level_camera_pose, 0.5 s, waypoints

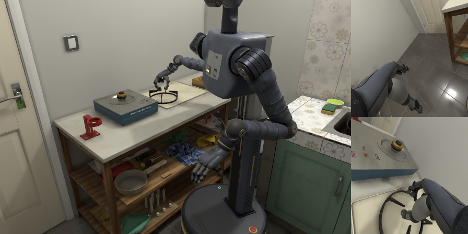R -105 621 1730, -6 100 1, -99 -6 10, 46, tips 15 16 124, 24 78 125, 7 78 125, -10 40 66, -21 39 59. L 112 662 824, 0 100 0, 93 0 36, 96, tips 15 12 123, 21 -106 124, 4 -106 125, -13 -107 122, -28 -104 102. Base. Camera 729, -1 44 90, 100 2 0
R474655683494600501401494510046t500500500i500500500m500500500r500500500l500500500 L528665456500600500593500536096t500500500i500500500m500500500r500500500l500500500 B500500500

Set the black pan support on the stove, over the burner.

R474658683494600501401494510036t500505500i499495500m500495500
